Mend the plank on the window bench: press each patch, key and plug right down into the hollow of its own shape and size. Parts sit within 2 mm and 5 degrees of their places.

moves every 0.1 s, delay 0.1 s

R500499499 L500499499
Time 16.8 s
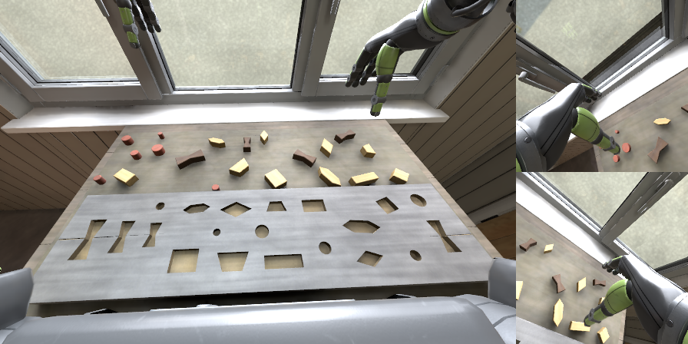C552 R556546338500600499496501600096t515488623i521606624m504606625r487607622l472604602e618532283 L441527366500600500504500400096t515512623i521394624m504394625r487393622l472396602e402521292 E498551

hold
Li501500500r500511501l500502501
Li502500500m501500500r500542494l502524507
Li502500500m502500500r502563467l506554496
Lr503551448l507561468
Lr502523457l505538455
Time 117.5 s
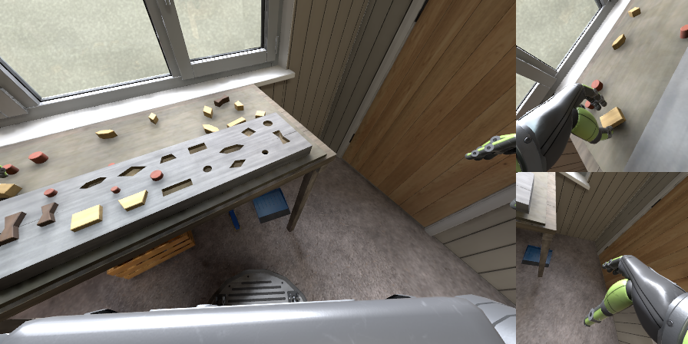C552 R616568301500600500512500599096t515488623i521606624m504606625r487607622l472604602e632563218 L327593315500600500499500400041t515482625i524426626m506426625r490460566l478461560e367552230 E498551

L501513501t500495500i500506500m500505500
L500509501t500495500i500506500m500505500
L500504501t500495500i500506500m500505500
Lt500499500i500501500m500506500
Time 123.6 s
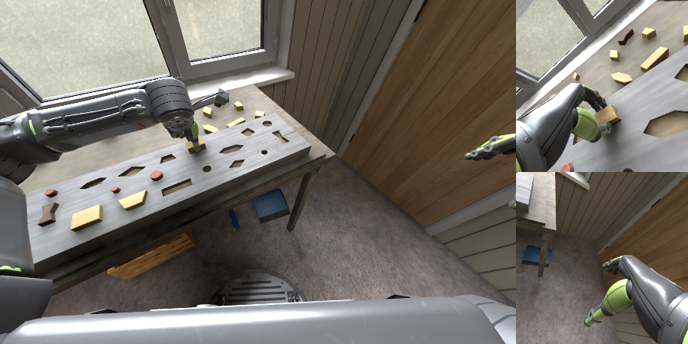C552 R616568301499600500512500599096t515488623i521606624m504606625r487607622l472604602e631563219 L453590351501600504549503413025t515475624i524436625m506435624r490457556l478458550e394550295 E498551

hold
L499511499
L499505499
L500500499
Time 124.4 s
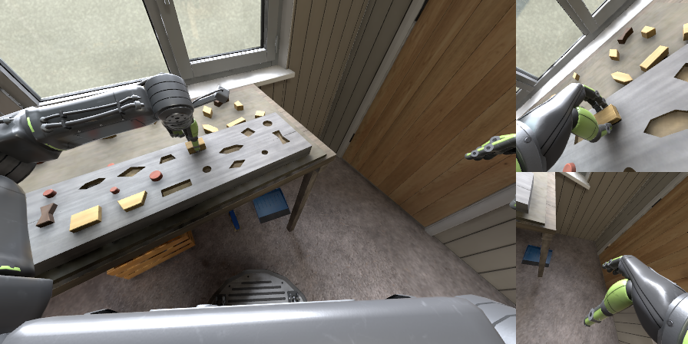C552 R616568301500600500512500599096t515488623i521606624m504606625r487607622l472604602e631563217 L453589349501600502549501413025t515475624i525435626m507435625r490457556l478458550e395549295 E498551

hold
hold
L498499500501500500500
L498499500502499501500
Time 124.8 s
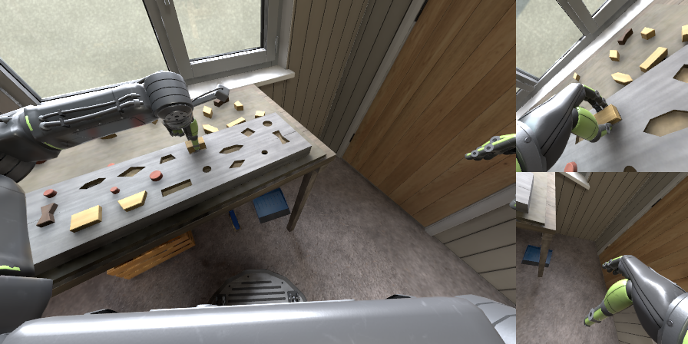C552 R616568301499600500512500599096t515488623i521606624m504606625r487607622l472604602e631563218 L453588349501600502549501413025t515475624i525435626m507435625r490457556l478458550e395548295 E498551

L499501500
L500505500
L499508500
L499508500
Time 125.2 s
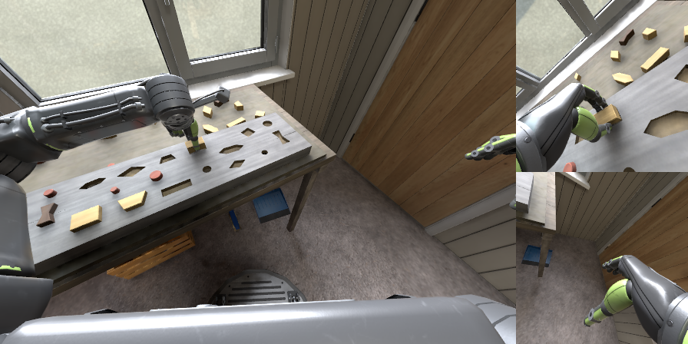C552 R616568301499600500512500599096t515488623i521606624m504606625r487607622l472604602e631563218 L453589350500600504549503413025t515475624i525435626m507435625r490457556l478458550e395549295 E498551

L498510500e499500499
L498512500e498503499
L498513500e500504500
hold
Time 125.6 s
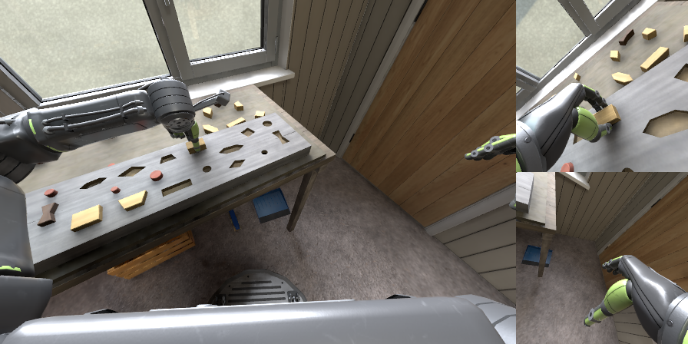C552 R616569301499600500512500599096t515488623i521606624m504606625r487607622l472604602e631563218 L453591350500600505549504413025t514475624i525436625m507435624r490457556l478458550e394549295 E498551

Lm499515494
hold
Lt505462485m499516494
L498514500
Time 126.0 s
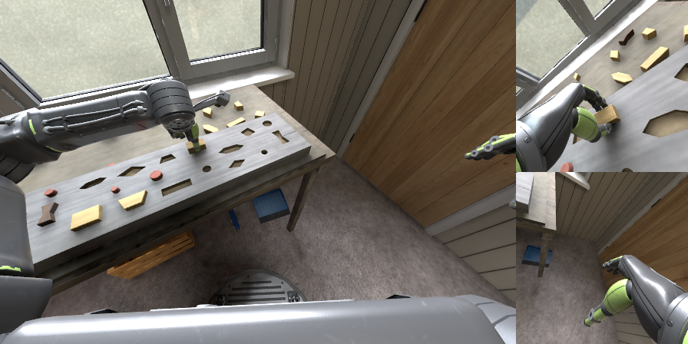C552 R615568301499600500512500599096t515488623i521606624m504606625r487607622l472604602e631563219 L453590350500600505549505413025t514475624i525436625m507435624r490457556l478458550e394549295 E498551

L498516500t505461484i496519493m498517494
L498517500
L498517501
hold
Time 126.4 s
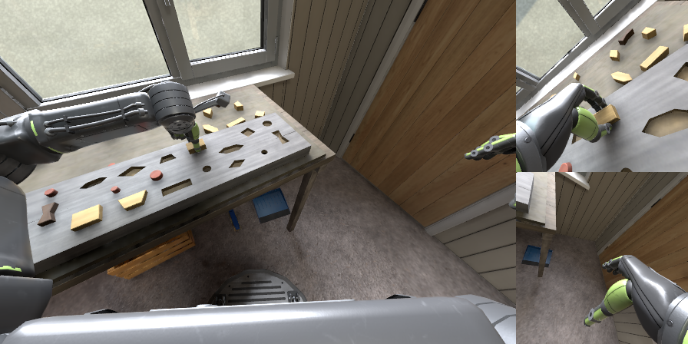C552 R615568301499600500512500599096t515488623i521606624m504606625r487607622l472604602e631563219 L453591350500600505549505413025t514475624i523436625m505435624r490457556l478458550e394549296 E498551

L498515500498500500500
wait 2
L498511500t504470490i499515495m500513495
L498507500t501489498i500505499m500505499
L498504500t500501500i500499500m500499500
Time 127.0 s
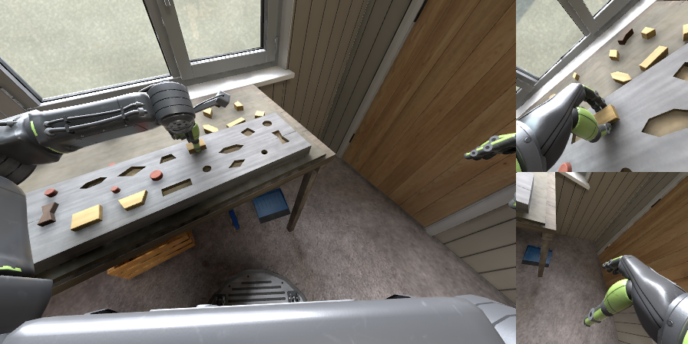C552 R615568301500600500512500599096t515488623i521606624m504606625r487607622l472604602e631563219 L453591350501600505549504413025t514475624i523435625m505435624r490457556l478458550e394549295 E498551

L498500500t500503500i499497500m500497500
L498492500t500504499i499495500m500495500
L499485499t500504500i500493500m500492501r500502503l500502504
L502485496498500499500t500502500i501495500m501496501r500501503l500501503
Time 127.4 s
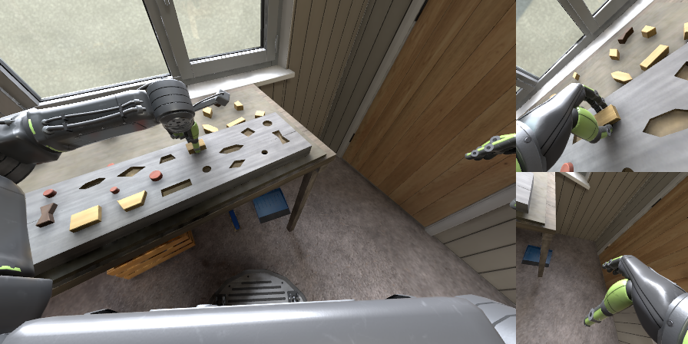C552 R616568301500600500512500599096t515488623i521606624m504606625r487607622l472604602e631563218 L453590349500600503549503413032t514479624i523432625m505432625r490457556l478458550e395548295 E498551

L504489493496501498500t501499500r500502506l501502506
L506494489494501497500m501500500r500501503l501501503
L506499487493500496500
L503506491t500499500r500500502l500500502
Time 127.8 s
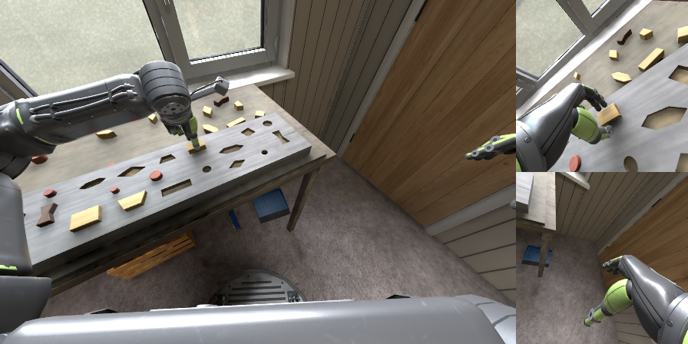C552 R616568301499600500512500599096t515488623i521606624m504606625r487607622l472604602e631563218 L455585346503600498548497413038t515480624i524427625m506428625r490459561l478461556e395546295 E498551

L500511497
L499513500r500500502
L499518500r500500502l501500502
L499522500r500500502
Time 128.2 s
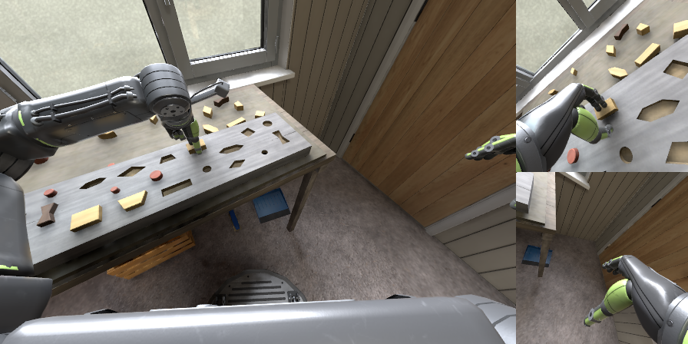C552 R616568301499600500512500599096t515488623i521606624m504606625r487607622l472604602e631563218 L456587345505600497549494413035t515479624i523429625m506429625r490459563l478461558e395548295 E498551

L499524500
L500521498m501498502r500501501
L500520498495501499500i501496502r500501501
Li501495502m501495503
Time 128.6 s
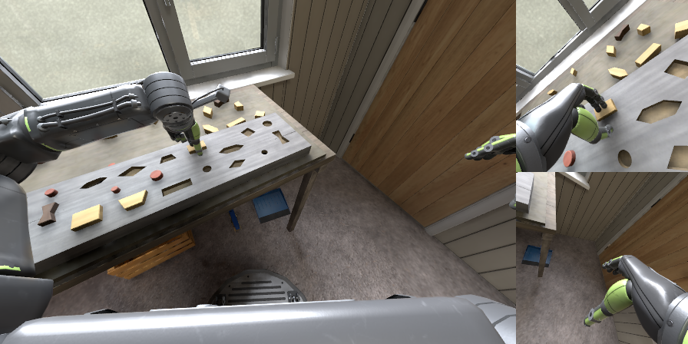C552 R616568301499600500512500599096t515488623i521606624m504606625r487607622l472604602e631563219 L456589346505600499549497413034t515479624i523430624m506431623r490459565l479461559e395549296 E498551

Lm501494503
L500517498t500501500i501492502m501491503
L500503498i501491503m501490504e502496501
L498488499496501500500i501490503m501489504e499490499
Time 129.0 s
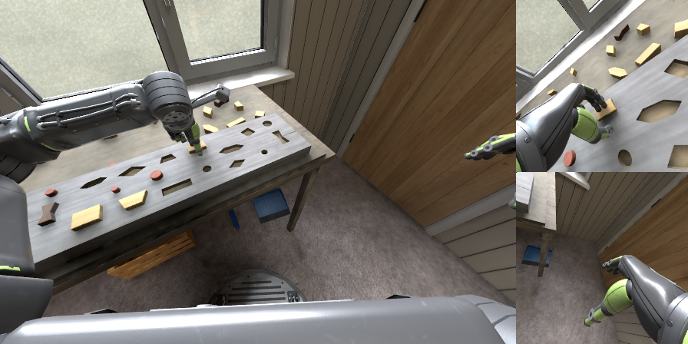C552 R616568301499600500512500599096t515488623i521606624m504606625r487607622l472604602e631563219 L456589345505600498549496413035t515480624i523429624m506429624r490460566l479461559e394549296 E498551

L485479505500502502500i501492502e493488493
L470475509503503504500i500501499m500501499e483489484
L456482513504504503500i499505499m499505498e476495476
L446492516502505501500
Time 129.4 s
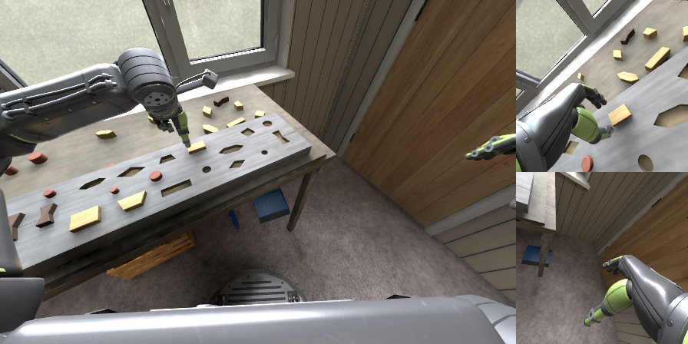C552 R616568301499600500512500599096t515488623i521606624m504606625r487607622l472604602e631563218 L447580347501600499545499411043t515480624i524423626m507422627r490460566l479461559e391544292 E498551

L442499518500506500500
L441501520500506500500
L441500520501506500500
L441500519501507500500m500501500
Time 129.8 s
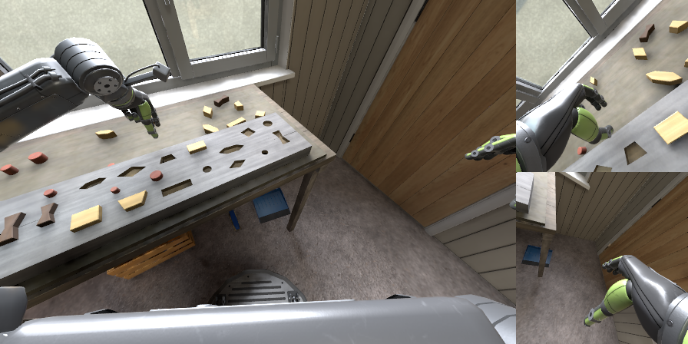C552 R616568301500600500512500599096t515488623i521606624m504606625r487607622l472604602e631563218 L422580356500600499538499407040t515481624i523426626m506425625r490460566l479461559e381547279 E498551

L441501519500507500500e489502481
L440501519500506501500e493500487
L441500519501506501500
L442501519501506500500
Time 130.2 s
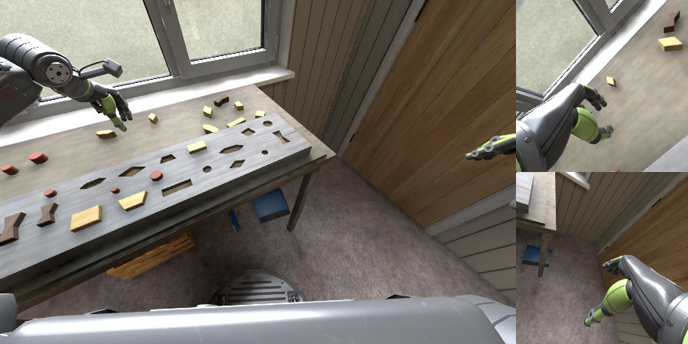C552 R616568301500600500512500599096t515488623i521606624m504606625r487607622l472604602e631563218 L396580364500600499528499404040t515481624i523426626m506426625r490460566l479461559e376548271 E498551

L443502519500506500500
L447505518500505501500
L456510515501505501500
L466515512501504501500
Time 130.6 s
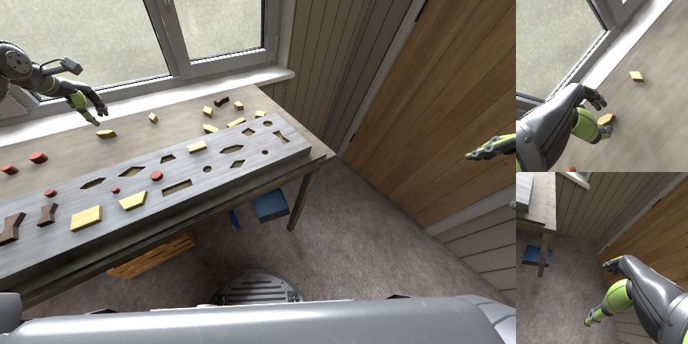C552 R616568301500600500512500599096t515488623i521606624m504606625r487607622l472604602e632563218 L371582372500600500520499402039t515480624i523426626m506426625r490460566l479461559e377550273 E498551

L480517508500502501500
L491516504
L497512501
L500507500
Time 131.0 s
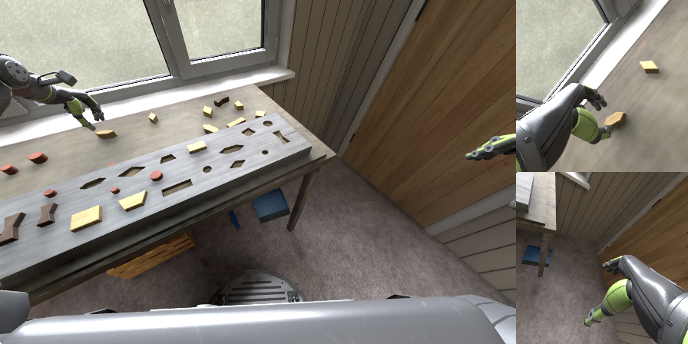C552 R616568301500600500512500599096t515488623i521606624m504606625r487607622l472604602e632563217 L363589374500600500517500402039t515480624i523426626m506426625r490460566l479461559e380552277 E498551

hold
hold
hold
L500499500500501500500
L500500500t500496500i500507499m500505500
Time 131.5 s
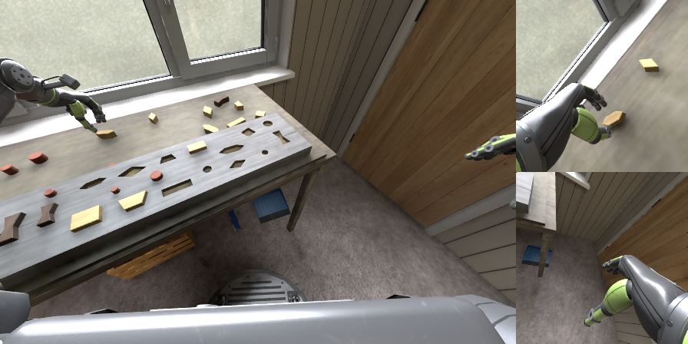C552 R616568301500600500512500599096t515488623i521606624m504606625r487607622l472604602e632563218 L363590375499600500518500402039t515480624i523426626m506426625r490460566l479461559e379553277 E498551

L500506500
L500512500500501500500t500496500i500506500m500505500
L500515500t500496500i500504500m500505500e498502498
L500515500t500496500i500504500m500505500
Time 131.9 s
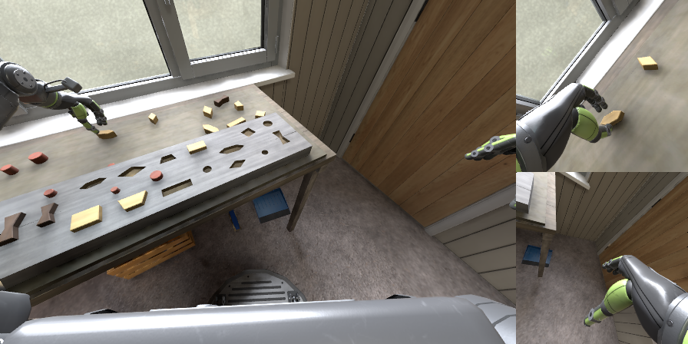C552 R616568301500600500512500599096t515488623i521606624m504606625r487607622l472604602e632563218 L363593375499600500516500401030t515477624i523432625m506431625r490460566l479461559e379554277 E498551

L500512500t500496500i500505500m500505500
L500509500t500496500i500505500m500505500
L500505500t500496500i500505500m500505500
Lt500498500m500506500
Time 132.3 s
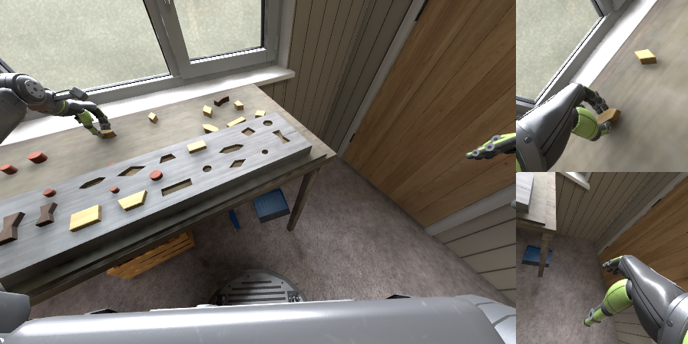C552 R616568301500600500512500599096t515488623i521606624m504606625r487607622l472604602e632563218 L363598375499600500516500401020t515473624i523438626m506437626r490460566l479461559e379555276 E498551

Lt501494499i500503499m500503499
Lt502481494i499508497m500507496r500500498l500500498
L500499500t503470489i498513495m499512493r500500497
L500494500t503469488i498514495m499513493r500500497l501500497
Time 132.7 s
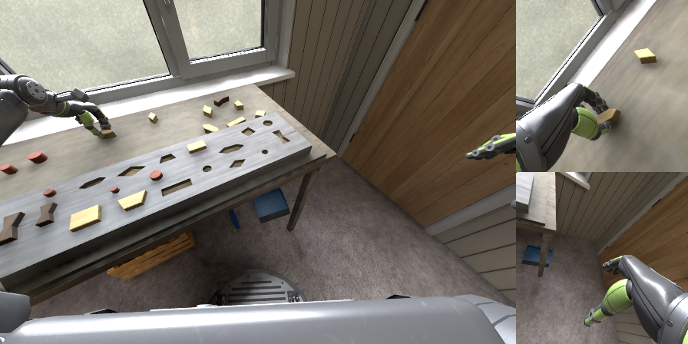C552 R616568301500600500512500599096t515488623i521606624m504606625r487607622l472604602e632563218 L363599375499600500516500401017t515471624i524440625m506439625r490460565l479461558e379555276 E498551

L501486500t503469488i497516494m499515493r500500497
L501474499r500500497l501499498
L503465495500499500500r500500497l500500498
L508464482500496500500r500500497l500500498
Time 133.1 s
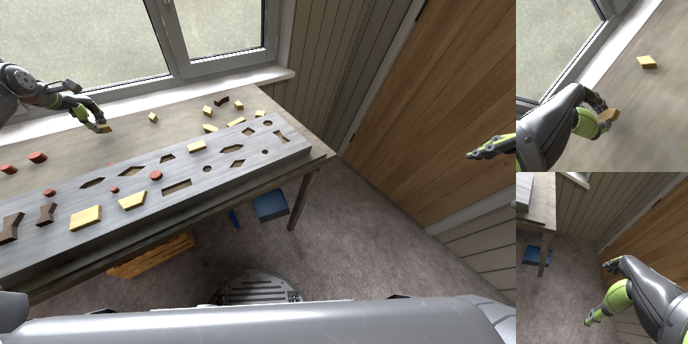C552 R616568301500600500512500599096t515488623i521606624m504606625r487607622l472604602e632563218 L364591374500600500516500401016t515470624i523440625m506439625r490460561l479460556e379553276 E498551

L515469469500493499500
L520480456500491499500r500499497l500499498
L525491448500489500500
L527498444499488500500
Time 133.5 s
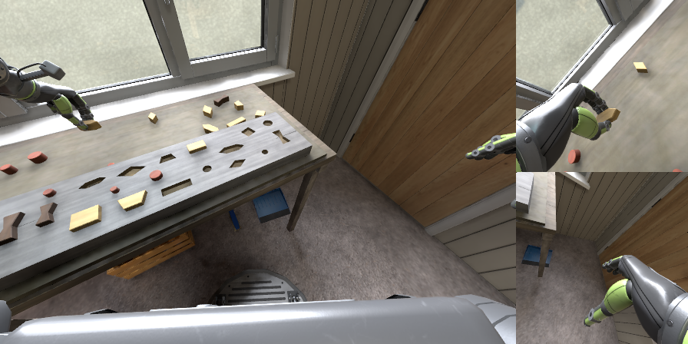C552 R616568301500600500512500599096t515488623i521606624m504606625r487607622l472604602e632563218 L371580359500600500527500404016t515470624i523440625m506440625r490460558l479460553e373550265 E498551

L528501443499488499500r499499499l500499498
L528502443499488499500
L527502445499488500500
L525504450499489500500r500498499
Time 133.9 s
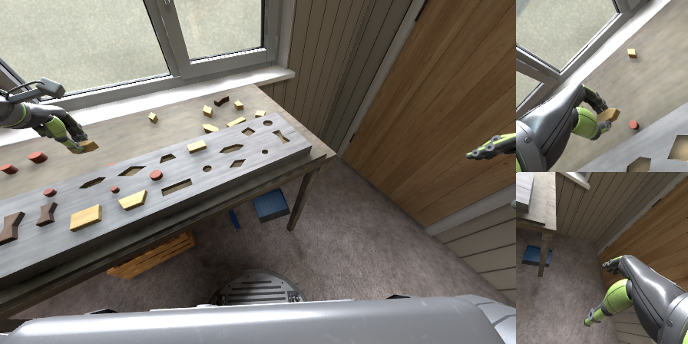C552 R616568301500600500512500599096t515488623i521606624m504606625r487607622l472604602e632563218 L383580334500600501544501410016t515470624i523440625m506440625r490459557l478459551e368551245 E498551

L522507456499490499500
L516510468499493499500
L510512481498496499500
L505511492498498499500
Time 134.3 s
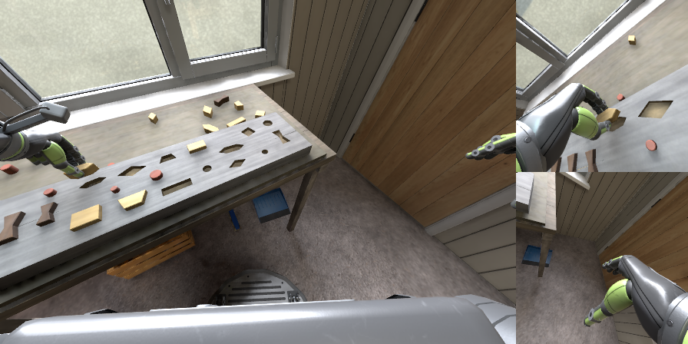C552 R616568301500600500512500599096t515488623i521606624m504606625r487607622l472604602e632563218 L391583318499600501556501417016t515470624i523440625m506440625r490457556l478459551e367552233 E498551

L501507498499499500500
L500504500
hold
hold
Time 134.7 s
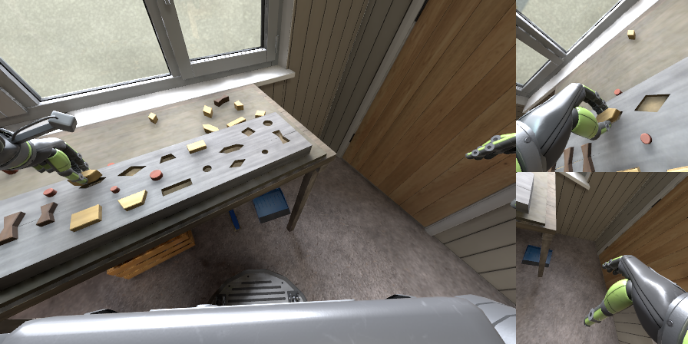C552 R616568301500600500512500599096t515488623i521606624m504606625r487607622l472604602e632563218 L392585316500600500557500418016t515470624i523440625m506440625r490457556l478459551e367552231 E498551

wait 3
L501500502
hold
L500500502
hold
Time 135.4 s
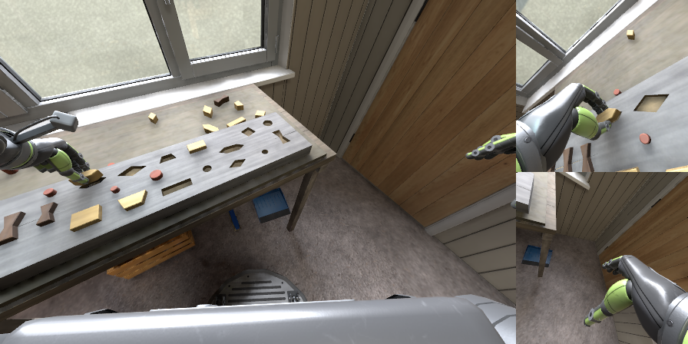C552 R616568301500600500512500599096t515488623i521606624m504606625r487607622l472604602e632563218 L392586316500600500557500418016t515470624i523440625m506440625r490457556l478459551e367552231 E498551

L500500501
L500501501
L499503501500499500500
L498506502501498501500
L498508502501498501500
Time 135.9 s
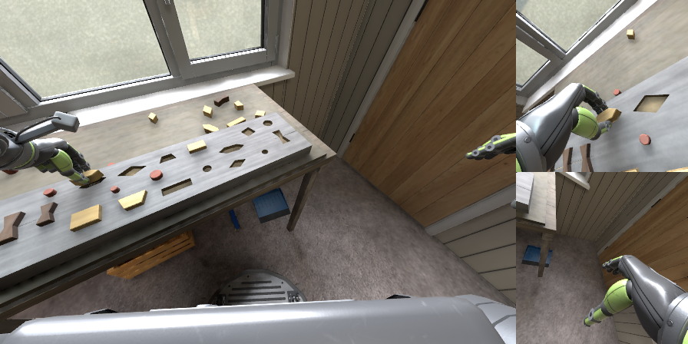C552 R616568301500600500512500599096t515488623i521606624m504606625r487607622l472604602e632563218 L392586316500600500557500418016t515470624i523440625m506440625r490457556l478459551e367552231 E498551

L499508501
L499507501
L500507501
L500510501
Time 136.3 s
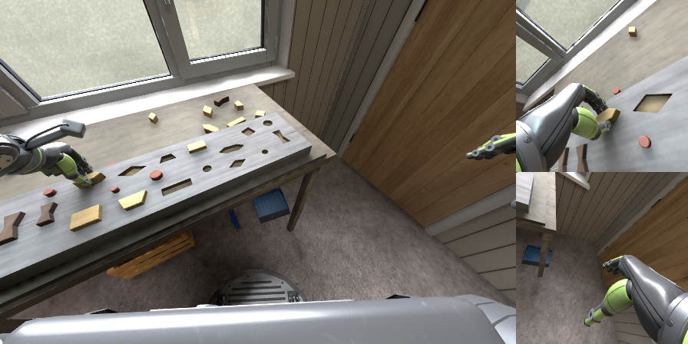C552 R616568301500600500512500599096t515488623i521606624m504606625r487607622l472604602e632563218 L392589317499600501559501419015t515470624i523440625m506440625r490457556l478459551e367552231 E498551

L500512501
hold
L499511501
hold
